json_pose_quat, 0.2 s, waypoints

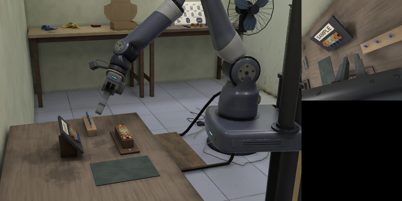R 561 133 92, 40 48 -78, 17 -87 -46, 15. Camera 454 1231 490, -5 -95 -32, -100 6 0
{"arm": {"position": [0.561, 0.133, 0.092], "rotation": [0.250, -0.942, -0.031, -0.221], "gripper": 0.015}}

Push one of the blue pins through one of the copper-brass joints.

{"arm": {"position": [0.575, 0.127, 0.090], "rotation": [0.191, -0.922, -0.140, -0.306]}}
